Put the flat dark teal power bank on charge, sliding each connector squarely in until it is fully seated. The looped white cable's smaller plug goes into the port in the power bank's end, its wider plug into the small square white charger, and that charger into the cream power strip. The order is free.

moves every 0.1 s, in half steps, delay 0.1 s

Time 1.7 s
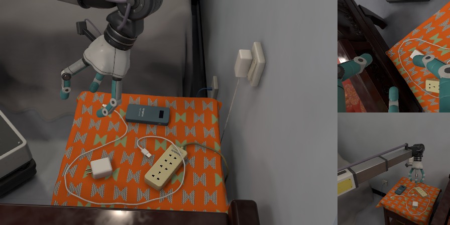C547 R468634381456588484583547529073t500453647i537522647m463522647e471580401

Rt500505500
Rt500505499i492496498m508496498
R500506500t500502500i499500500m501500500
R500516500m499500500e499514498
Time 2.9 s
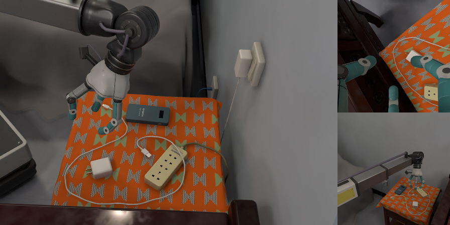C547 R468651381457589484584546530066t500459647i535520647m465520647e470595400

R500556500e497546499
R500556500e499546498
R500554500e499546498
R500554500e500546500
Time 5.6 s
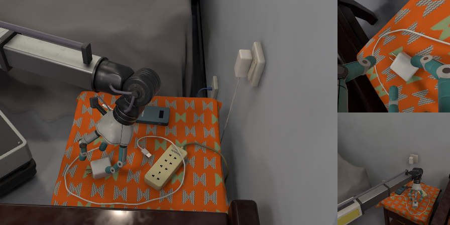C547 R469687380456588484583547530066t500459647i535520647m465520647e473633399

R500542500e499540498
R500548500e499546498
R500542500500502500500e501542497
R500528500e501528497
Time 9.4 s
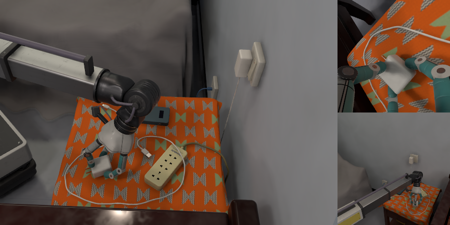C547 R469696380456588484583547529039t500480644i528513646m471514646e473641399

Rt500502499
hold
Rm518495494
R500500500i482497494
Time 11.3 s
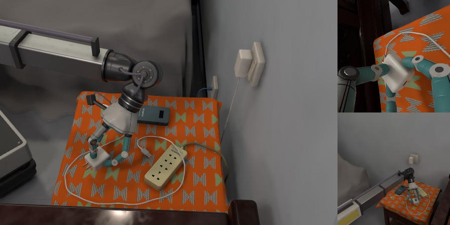C547 R469686381451572450554570548035t500483642i527509645m471510646e474642419

R502468510488478518500
R501478508492486512500
hold
hold
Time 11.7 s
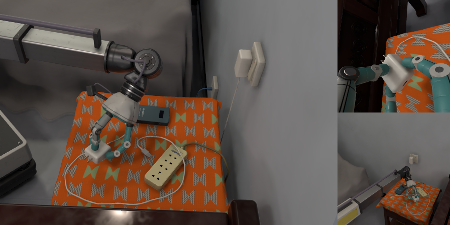C547 R469680382452562438538579549035t500483642i527509645m471510646e474642426

hold
R500504500
R500518500e502518499
R500534500e502534499
R500548500e498542496
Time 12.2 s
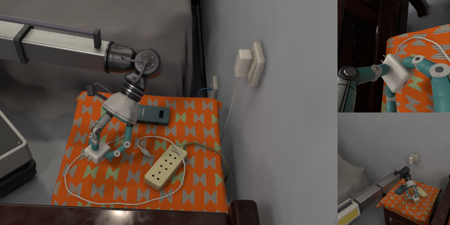C547 R469681382452562437538579549035t500483642i527509645m471510646e474643426

R500554500e498546496
R500556500e498546496
R500548500e499546498
R500534500e503540501
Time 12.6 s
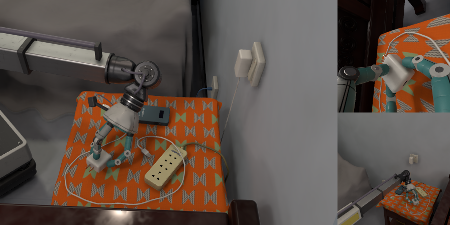C547 R469691382452562438538578549035t500483642i527509645m471510646e474653426

R500516500
hold
hold
hold
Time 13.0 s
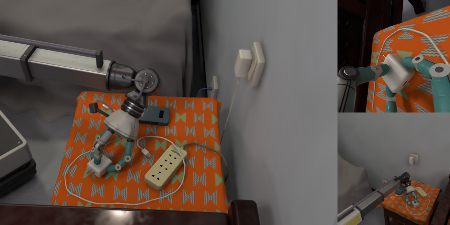C547 R469695382452562438538579549035t500483642i527509645m471510646e474658426

hold
Rt500502499i479495492m521494492
Rt500503499m522494492
hold
Ri479495492
Ri478495492
hold
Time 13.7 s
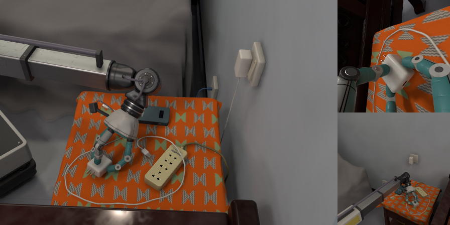C547 R469695382452562438538579549034t500484642i527508645m471510646e474657426

hold
R500496500
R500488500e502488499
R500474500i478496492e502474499
R500458500e503462501
R500446500e503454503
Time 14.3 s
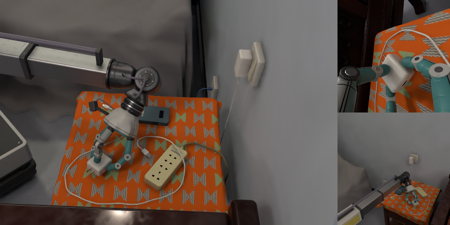C547 R469693382452561438538579549034t500484642i527508645m471510646e474655426

R500440500e503454503
R500442500e503454503
R500444500e503454501
R500448500m523495492e500454500
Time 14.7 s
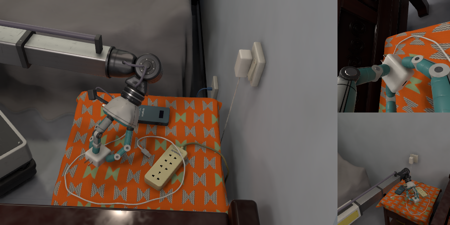C547 R469682382451560437537580547034t500484642i527508645m471510646e475645427

R500450500e500454500
R500450500e500454500
R500448500e500454500
R500448500e500454500
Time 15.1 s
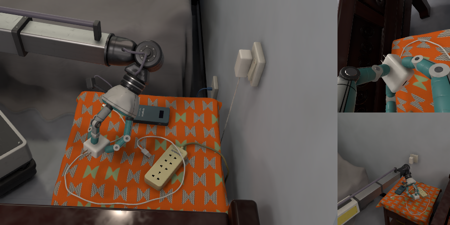C547 R469672382451560437537580548034t500484642i527508645m471510646e475635427

R500450500e500454500
R500460500e497454497
R500474500e497468497
hold
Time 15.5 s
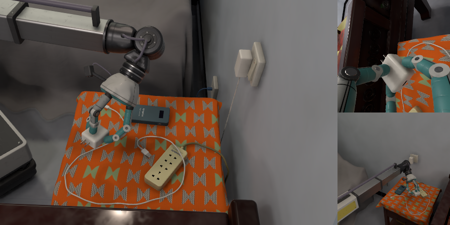C547 R470663382452561437537579548034t500484642i527508645m471510646e475625427

R500500500
hold
hold
R504522494515500495500i477497492
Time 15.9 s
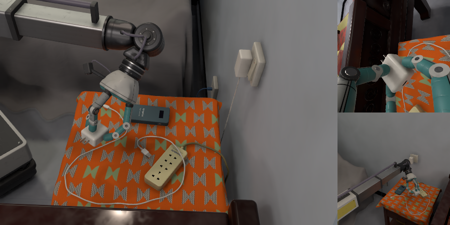C547 R469662382452562438538579549034t500484642i527508645m471510646e474624426

R510542487529500491500
R512550484536498488500i477497491
R514548487538498487500m523496492
R516546491537500485500
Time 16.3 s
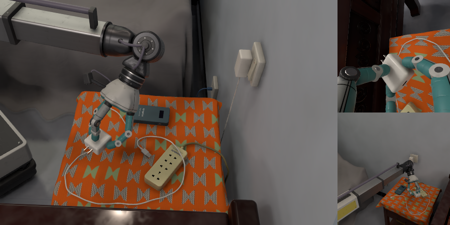C547 R471669380455573448541568561034t500485642i527508645m471510646e474624419

R518542492537500485500
R519536494537500484500
R520532495534500483500
R521528497533500481500
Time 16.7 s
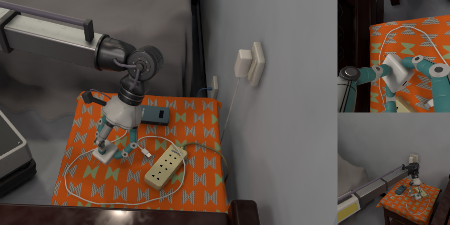C547 R475678379464588470546545576034t500485642i527508645m471510646e474624406

R523524498533500481500
R525520497532502479500
R528514498532502479500
R527508497531502477500
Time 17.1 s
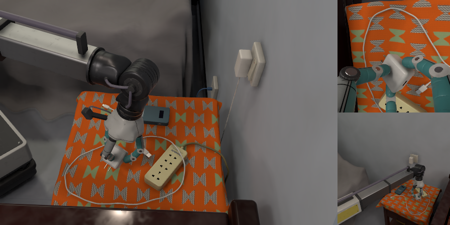C547 R480683380477597493551519584034t500485642i527508645m471510646e472624394

R529502496531504477500
R529498496531504475500
R531494495531504475500
R529488491530504474500
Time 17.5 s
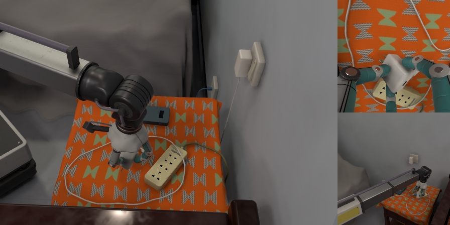C547 R487684380493599515554491584034t500485642i527508645m471510646e469623382

R532482488528506474500
R531476486528506474500
R530472484527506473500
R530468480527508473500m524497492
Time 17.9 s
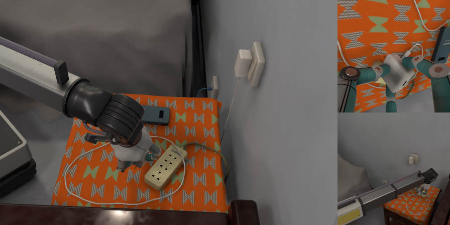C547 R494680378512593536553464577034t500485642i527508645m471510646e465623369

R530464478527508473500
R528460474524508471500
R523458472523510472500t500501500
R516470482514506483500i476497491
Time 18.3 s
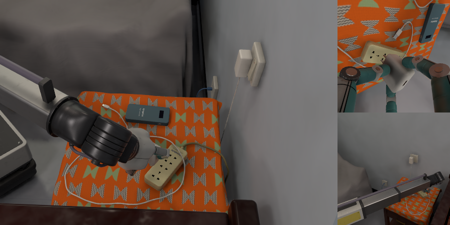C547 R501673374532580551547440565034t500485642i527508645m471511646e461624357

R506488493506502493500
hold
hold
hold
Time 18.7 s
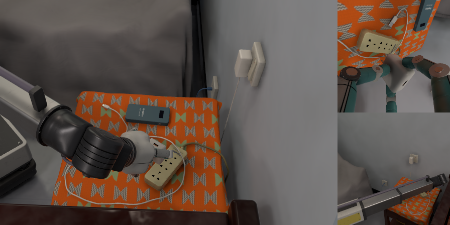C547 R503669372539574555544432559034t500485642i527508645m471511646e459624353

R500510500e500510500
R500526500e500526500
R500542500i476498491e501540502
R500548500e501546502
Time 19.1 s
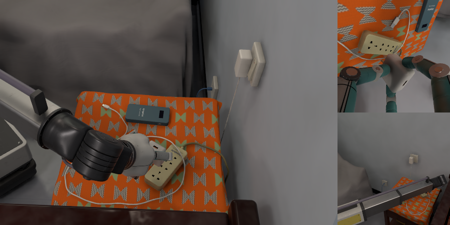C547 R503673372539574555544433559034t500485642i527508645m471511646e459626353

R500546500e500546500
R500534500e500534500
hold
hold
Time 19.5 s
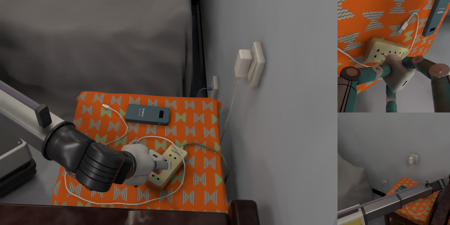C547 R503681372539574555544433559034t500485642i527509645m471511646e459635353

hold
R502498495
R505498491502500499500
R506498493
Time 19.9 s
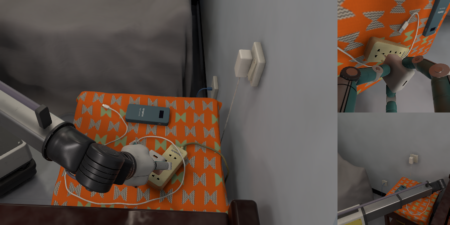C547 R504681371539574555544432559034t500485642i527509645m471511646e459635353

hold
hold
hold
R500504500
R500514500e498516501
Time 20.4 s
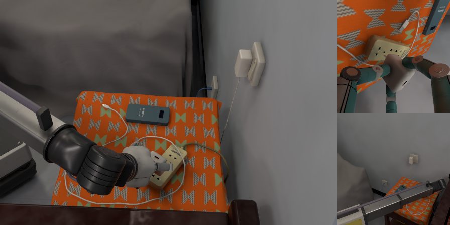C547 R504680371539573555544432559034t500485642i527509645m471511646e460635352

R500526500e498528501
R500526500i476498491e498528501
R500516500e498516501
hold
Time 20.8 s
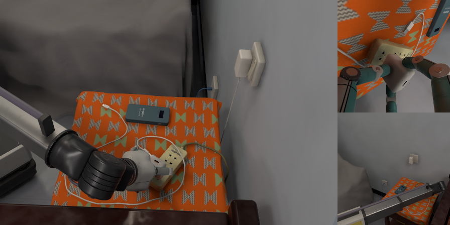C547 R504685371539573556544432559034t500485642i527509645m471511646e460640352

hold
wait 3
R500502500
R500504500
R500506500
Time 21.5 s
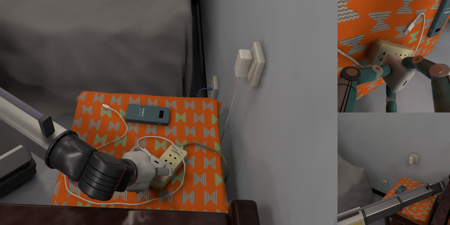C547 R504686371539573556544432559034t500485642i527509645m471511646e460640352

R498508501
R500508500
R500500500i476498491
hold
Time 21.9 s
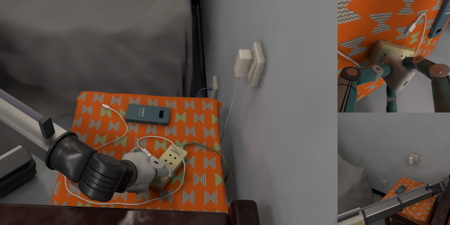C547 R504687371539573556543432559034t500485642i527509645m471511646e460642352

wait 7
R501498502
hold
R501500502
hold
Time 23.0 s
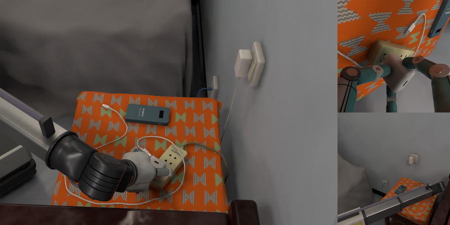C547 R504686371539573556543432559034t500485642i527509645m471511646e460641352

hold
Rm524496491
R499500498
hold
Ri475498491
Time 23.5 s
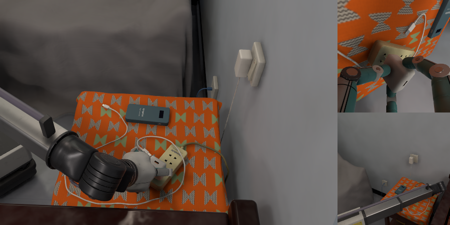C547 R504686371539573555544432559034t500485642i527509645m471511646e460641352

hold
hold
Rt500499500
R500498500
hold
Rt500502499i479494491m522493491
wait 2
